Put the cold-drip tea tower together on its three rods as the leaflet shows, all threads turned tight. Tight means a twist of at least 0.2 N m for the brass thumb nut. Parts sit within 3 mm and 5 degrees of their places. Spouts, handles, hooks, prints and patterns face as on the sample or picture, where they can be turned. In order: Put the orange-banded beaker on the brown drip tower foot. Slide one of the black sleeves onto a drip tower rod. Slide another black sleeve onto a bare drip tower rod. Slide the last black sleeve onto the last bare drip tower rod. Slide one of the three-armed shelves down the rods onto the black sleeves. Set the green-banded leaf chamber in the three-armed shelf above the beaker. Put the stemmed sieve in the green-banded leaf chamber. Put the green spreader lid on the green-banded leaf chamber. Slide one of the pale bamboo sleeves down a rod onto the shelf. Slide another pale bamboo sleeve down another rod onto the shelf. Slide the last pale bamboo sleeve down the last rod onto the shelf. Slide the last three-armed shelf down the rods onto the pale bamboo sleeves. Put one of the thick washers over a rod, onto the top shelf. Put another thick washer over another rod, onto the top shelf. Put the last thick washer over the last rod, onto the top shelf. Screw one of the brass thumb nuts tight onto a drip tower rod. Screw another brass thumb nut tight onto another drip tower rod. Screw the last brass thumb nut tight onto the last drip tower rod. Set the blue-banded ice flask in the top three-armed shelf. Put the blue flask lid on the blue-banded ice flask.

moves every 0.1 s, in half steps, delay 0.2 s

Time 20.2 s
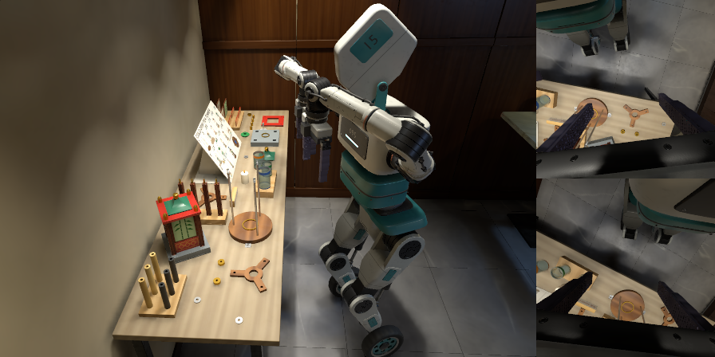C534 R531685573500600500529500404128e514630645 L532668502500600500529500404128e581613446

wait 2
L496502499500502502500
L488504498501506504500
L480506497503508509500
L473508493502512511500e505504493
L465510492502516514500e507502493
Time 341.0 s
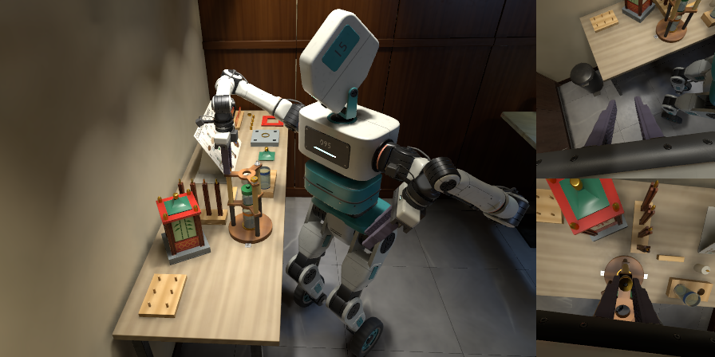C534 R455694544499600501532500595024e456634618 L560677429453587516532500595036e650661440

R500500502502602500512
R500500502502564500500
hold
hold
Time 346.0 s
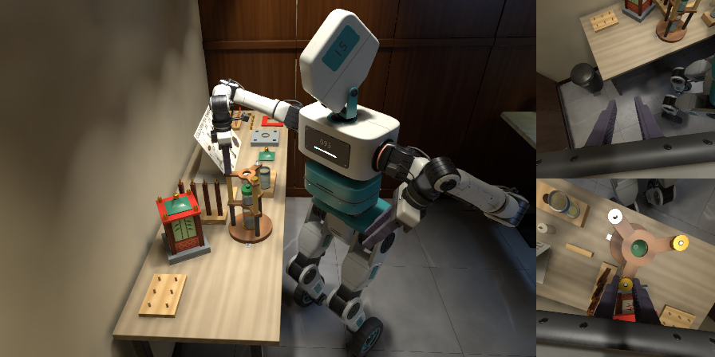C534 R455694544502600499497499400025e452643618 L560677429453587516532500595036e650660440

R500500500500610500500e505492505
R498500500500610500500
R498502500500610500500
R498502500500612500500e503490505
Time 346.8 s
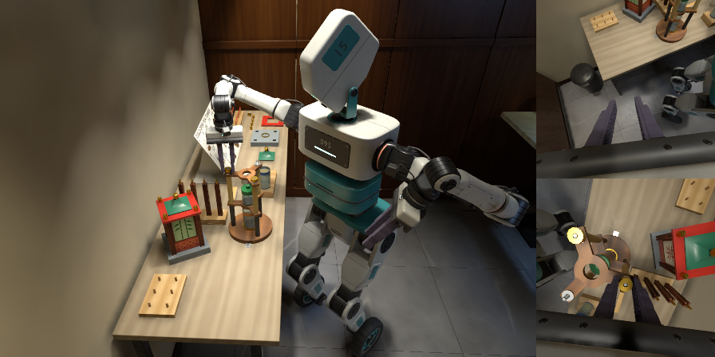C534 R455695544499600498401499513025e453640619 L560677429453587516532500595036e650660440

R500502502500612500500
R500502502500612500500
R500502502500610500500e505484497
R500500502500610500500
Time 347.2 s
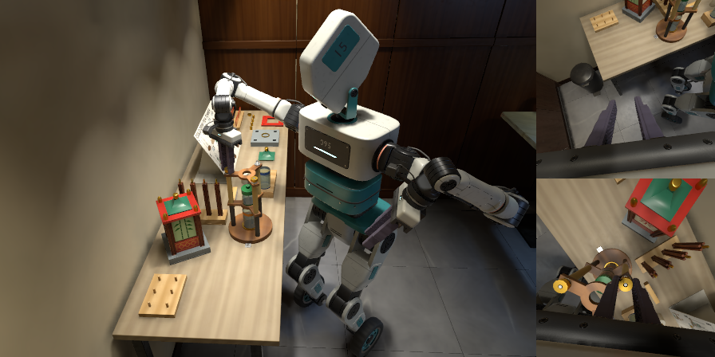C534 R455695544498600499443499582025e454638619 L560677429453587516532500595036e650661440

R500500502500610500500
R500502502500610500500
R500502502500610500500e507484497
R500502502500612500500
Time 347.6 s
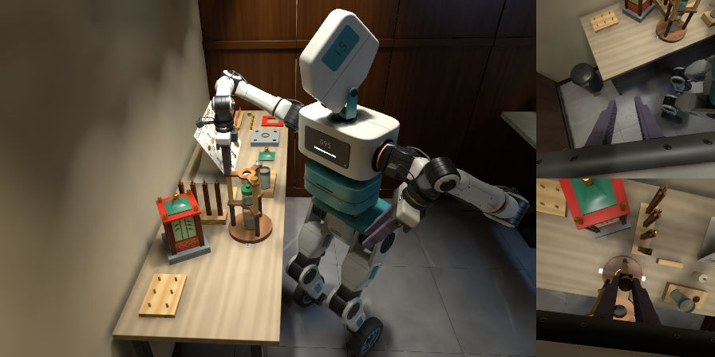C534 R455695544498600501522500597025e455635618 L560677429453587516532500595036e650660440

R500502502500612500500
R500502502500602500510
R500500502500564500500e505490497
hold
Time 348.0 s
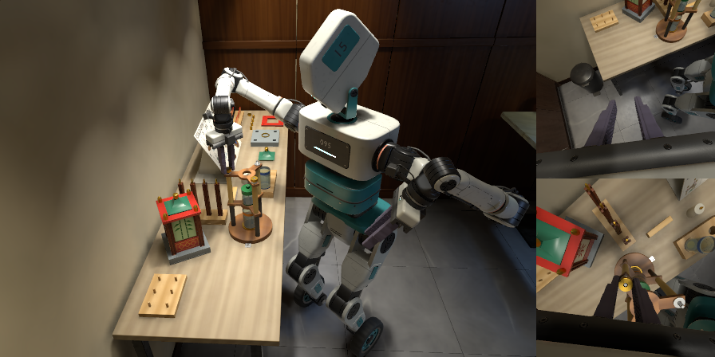C534 R455695544500600502586500551025e456632618 L560677429453587516532500595036e650660440

hold
R500500500500500500500
hold
hold
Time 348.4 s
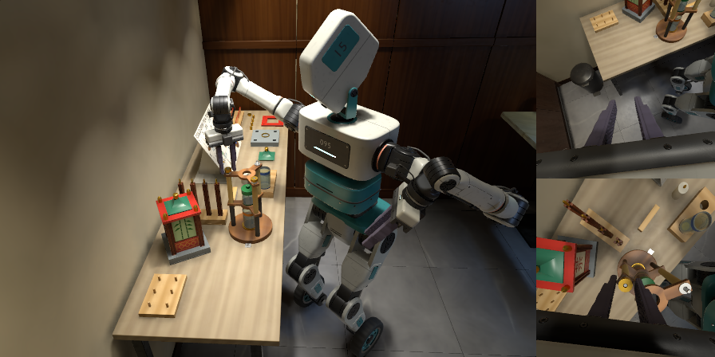C534 R455695545500600502591500541035e457631618 L560677429453587516532500595036e650661440

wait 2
R500500500500454500500
R500500500500406500500
R500500500500390500500e496510501
R498500500500390500500
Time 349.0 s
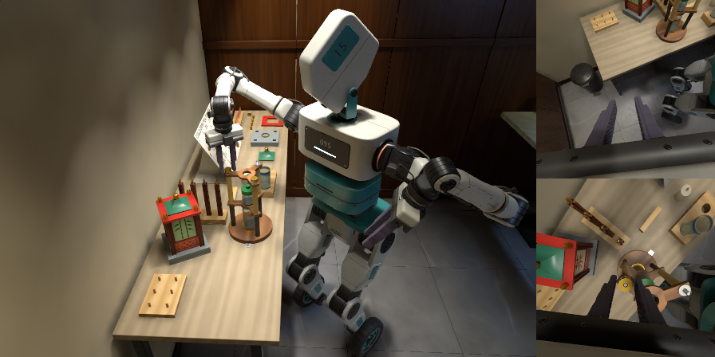C534 R455695544499600502579499562035e456633618 L560677429453587516532500595036e650660440

R498500500500390500500
R500502500500390500500
R500500500500390500500e497510504
R500500500500390500500
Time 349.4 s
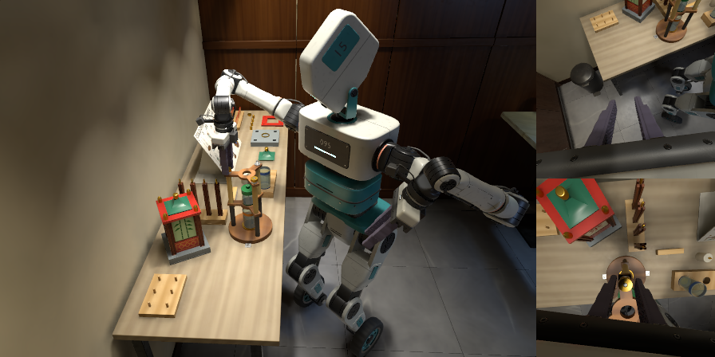C534 R455695544498600501507499600035e455636619 L560677429453587516532500595036e650660440

R500500498500390500500
R500500498500390500500e497510504
R500500500500390500500
R500500500500390500500
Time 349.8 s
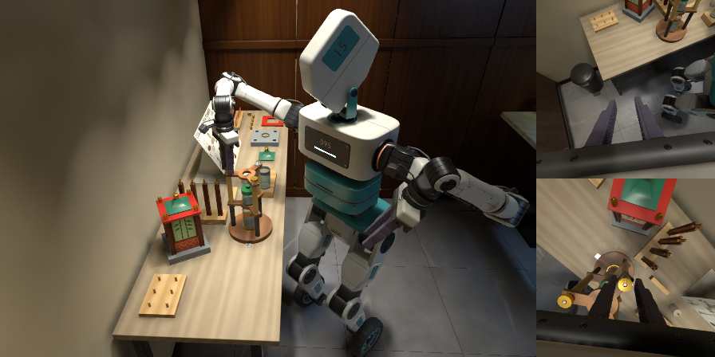C534 R455695544498600499431499573035e454638619 L560677429453587516532500595036e650660440

R500500500500388500500e498510502
R500500500500388500500
R500500498500390500500
R500500500500390500500e496508497
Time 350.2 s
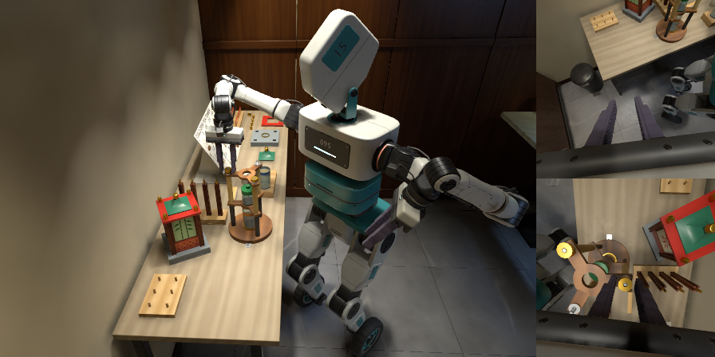C534 R455695544499600498400499497035e453641619 L560677429453587516532500595036e650661440

R500500500500390500500
R502500500500390500500
R502500500500390500500e497504493
R500500500500390500500
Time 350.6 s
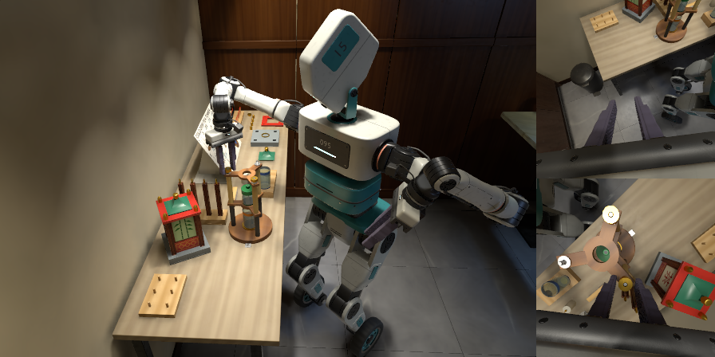C534 R455695544501600498435499424035e452643619 L560677429453587516532500595036e650660440

R500500500500390500500
R500500502502396500500e495506493
R500500500502436500500
R500500498500478500500
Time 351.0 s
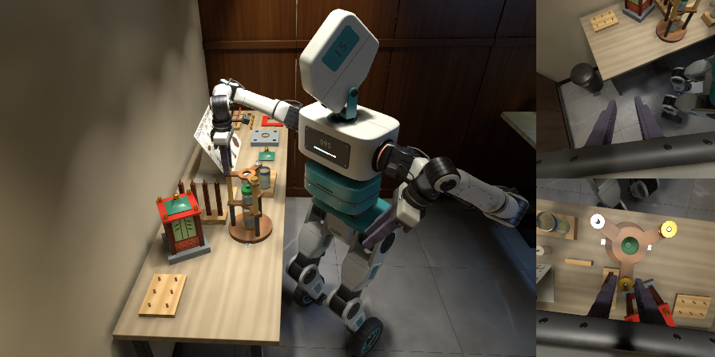C534 R455695544502600499511499401035e452644618 L560677429453587516532500595036e650660440

hold
R500500502500500500483
hold
hold
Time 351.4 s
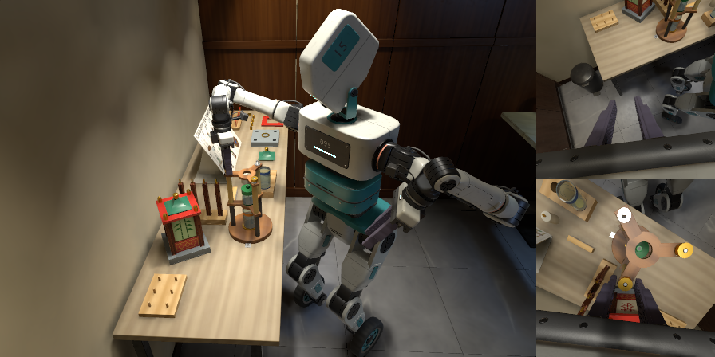C534 R455695544502600500530499405035e452644617 L560677429453587516532500595036e650660440

hold
hold
hold
R500500500500542500493
R500500500500582500500e505490505
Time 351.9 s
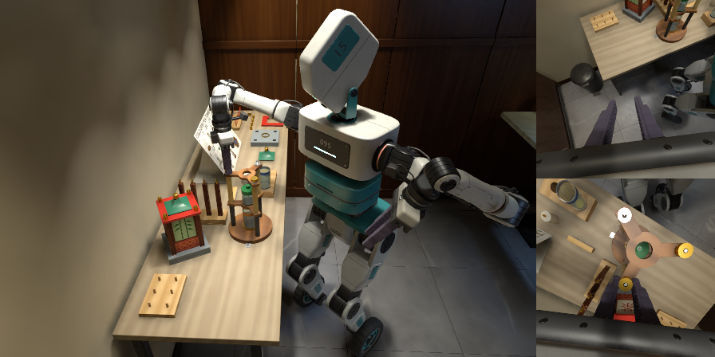C534 R455695544502600500530499405025e452644617 L560677429453587516532500595036e650660440

R500500500500596500500
R500500500500598500500 L500500500
R500500500500598500500
R500500500500598500500e503494505
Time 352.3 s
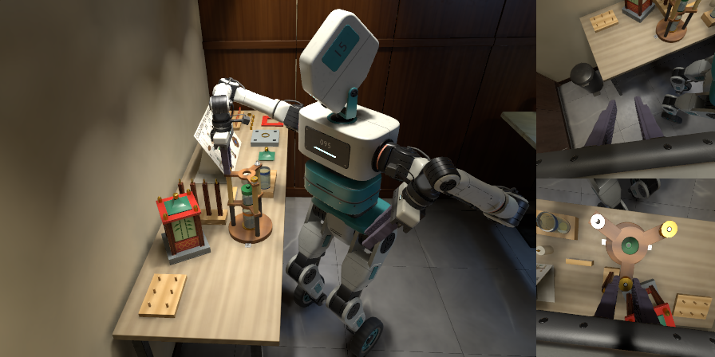C534 R455695544502600499473499404024e452643618 L560677429453587516532500595036e650661440

R500500500500598500500
R500500500500598500500
R500500500500598500500e506488503
R498500500500598500500
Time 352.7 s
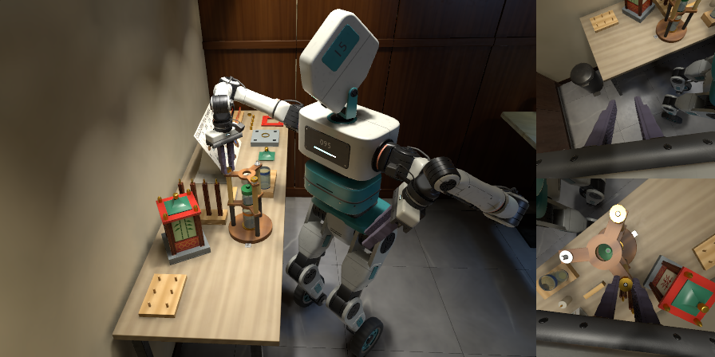C534 R455695544500600498415499447024e453642619 L560677429453587516532500595036e650660440

R498500500500598500500
R498500500500592500500
R498500500500556500500
R500500500500520500500
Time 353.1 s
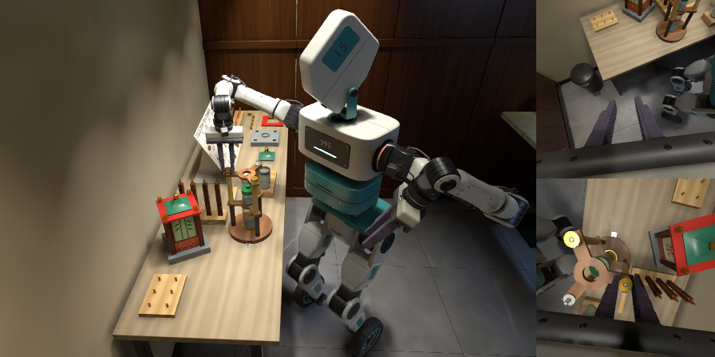C534 R455695544499600498402499518024e454640619 L560677429453587516532500595036e650661440

hold
hold
R498500500500540500500e504490501
R498500500500580500500
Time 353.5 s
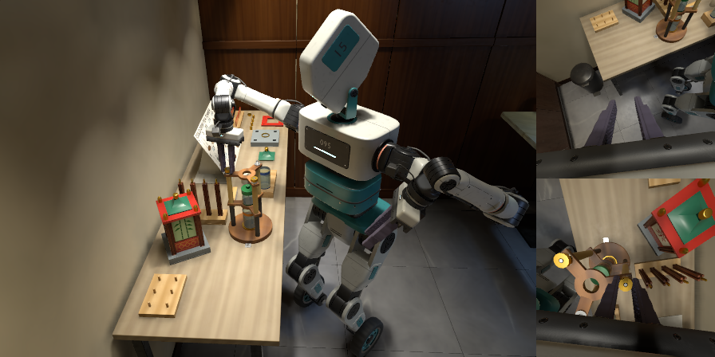C534 R455695544499600498406499534024e454640619 L560677429453587516532500595036e650661440

R498500500500596500500
R498500502500598500500
R498500502500596500500e504486499
R498500502500594500500
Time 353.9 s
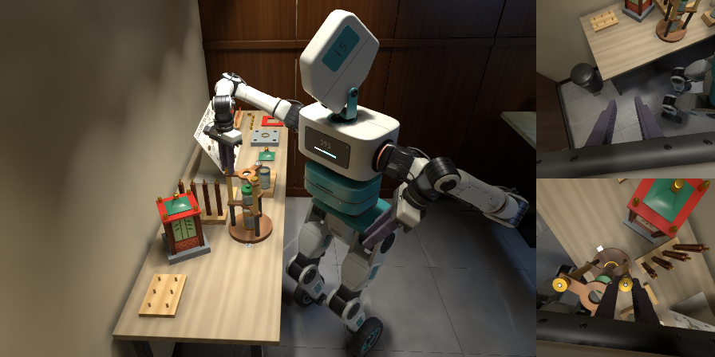C534 R455695544498600499439500579024e454638619 L560677429453587516532500595036e650661440

R500500502500582500500
R500500502500566500500
R500500502500558500500
R500500502500558500500e504488499
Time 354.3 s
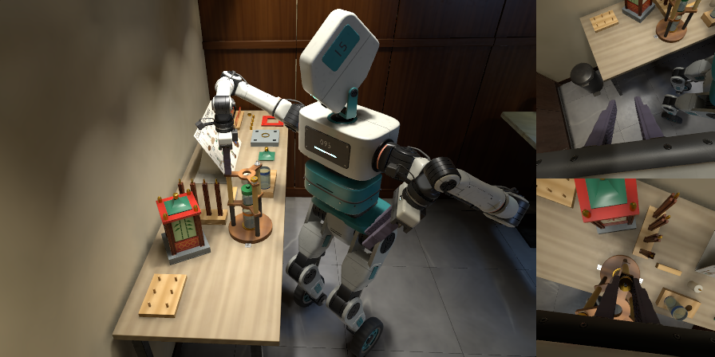C534 R455695544498600500500500600024e455636619 L560677429453587516532500595036e650660440

R500500502500558500500
R500500502500558500500
R500500502500558500500
R500500502500552500500
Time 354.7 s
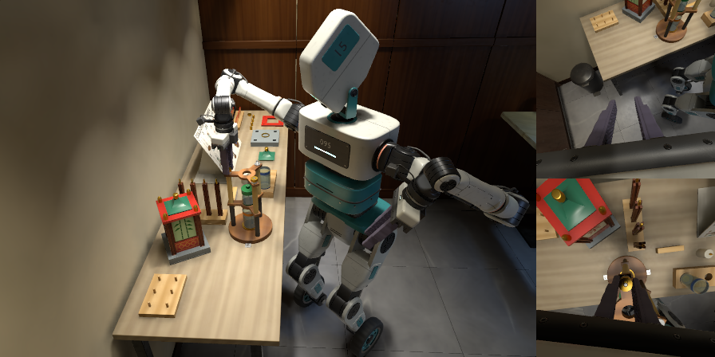C534 R455695544499600501542500591024e456634618 L560677429453587516532500595036e650660440

R500500502500532500500
R500500502500512500500
hold
hold
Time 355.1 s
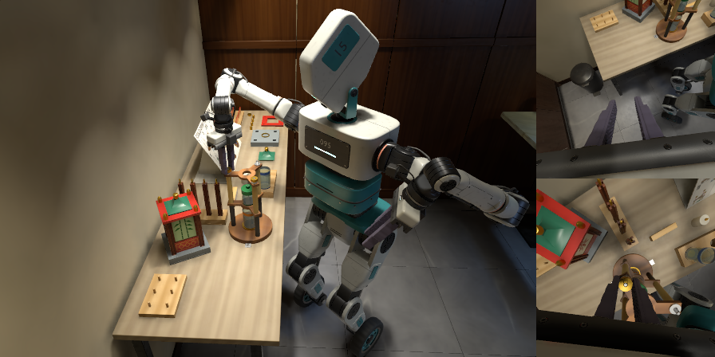C534 R455695544499600502568500573024e456633618 L560677429453587516532500595036e650660440

R500500502500520500500
R500500502500538500500e506490501
R500500502500528500500
hold
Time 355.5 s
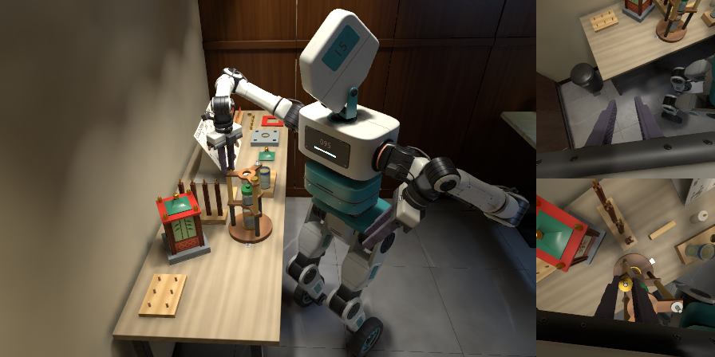C534 R455695544499600502575500566024e456632618 L560677429453587516532500595036e650660440

hold
R500500502500500500512
hold
hold
hold
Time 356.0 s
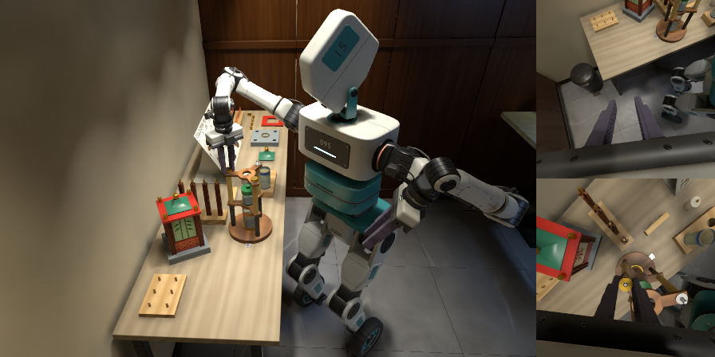C534 R455695544499600502581500559024e456632618 L560677429453587516532500595036e650660440

hold
hold
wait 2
R500500500500454500500
R500500500500406500500
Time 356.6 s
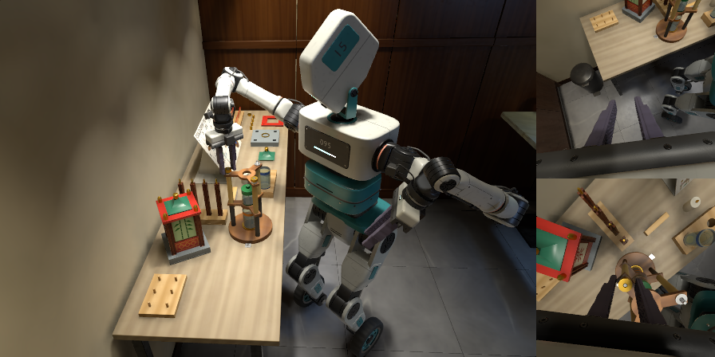C534 R455695544499600502581500559036e456632618 L560677429453587516532500595036e650660440

R498500500500390500500
R500500500500390500500e496510499
R500500498500390500500
R500500498500390500500
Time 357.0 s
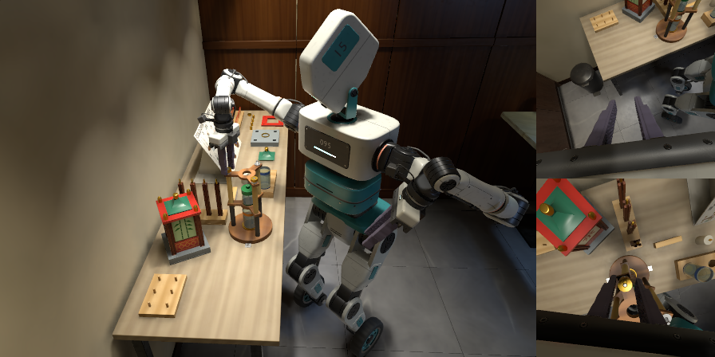C534 R455695544499600501528500596036e455635619 L560677429453587516532500595036e650660440

R500502500500390500500e497510504
R500500500500390500500
R500500500500390500500
R500500500500396500500
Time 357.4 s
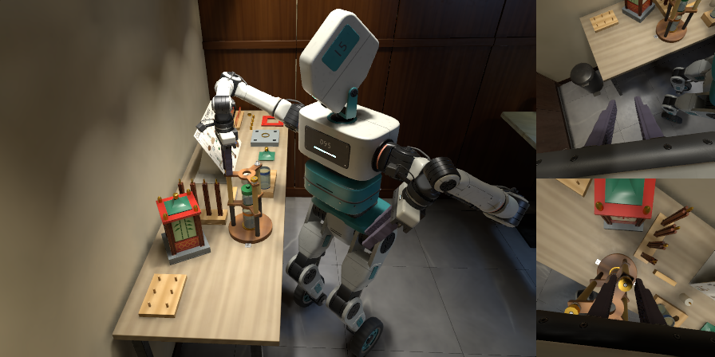C534 R455695544498600500448499585036e454637619 L560677429453587516532500595036e650660440

R500500500500436500500
R500500500500478500500
hold
R500500500500500500483
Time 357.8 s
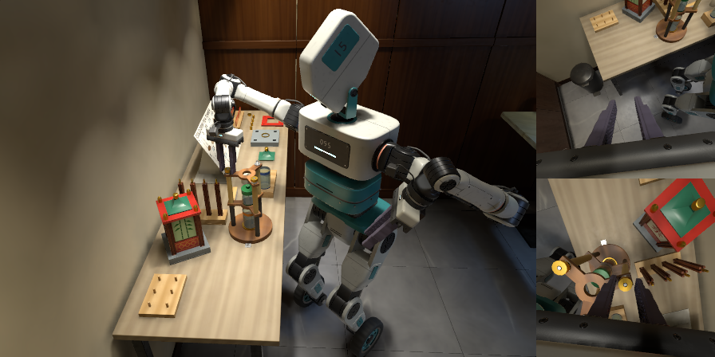C534 R455695544499600499409499541036e454639619 L560677429453587516532500595036e650660440

hold
hold
hold
hold
hold
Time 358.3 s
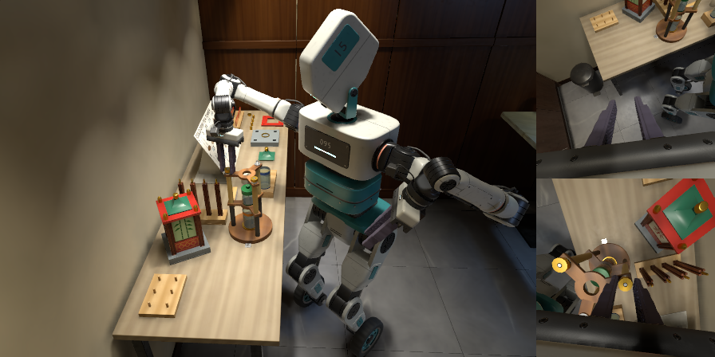C534 R455695544499600499409499541026e454640619 L560677429453587516532500595036e650660440

R498500500500500500492
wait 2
R498500500500530500500e504490501
R498500500500558500500
R498500500500564500500
R498500500500560500500
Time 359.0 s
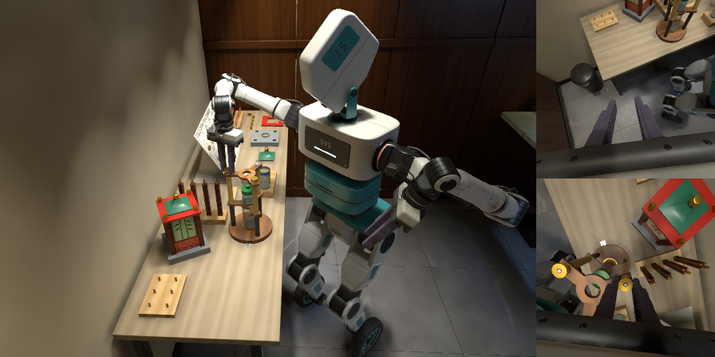C534 R455695544499600499419500559025e454638619 L560677429453587516532500595036e650660440

R498500500500560500500
R498500500500560500500
R498500502500558500500e504488499
R498500502500558502500
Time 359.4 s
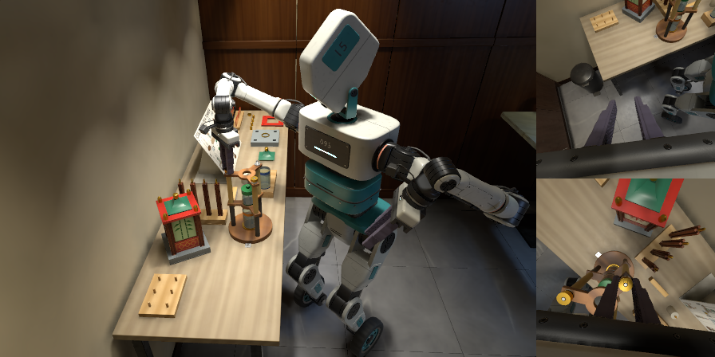C534 R455695544498600500453500588025e454638619 L560677429453587516532500595036e650660440

R498500502500560502500
R498500502500556500500
R498500502500534500500
hold
